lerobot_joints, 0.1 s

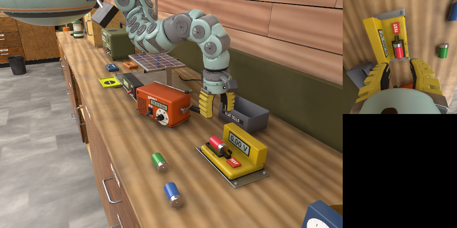R joints 20 12 29 19 55 -38 33, 527 -298 170, 10 2 -100, -91 -39 -10, 42. Torso joints 793. Camera 374 -957 499, 3 89 -46, 100 -4 0
{"j1.pos": 20.5, "j2.pos": 12.0, "j3.pos": 29.2, "j4.pos": 18.7, "j5.pos": 55.0, "j6.pos": -37.7, "j7.pos": 33.4, "grip.pos": 49, "t1.pos": 793.2}

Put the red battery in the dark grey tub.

{"j1.pos": 20.5, "j2.pos": 12.1, "j3.pos": 29.4, "j4.pos": 18.8, "j5.pos": 55.6, "j6.pos": -37.9, "j7.pos": 33.8, "grip.pos": 47, "t1.pos": 767.3}
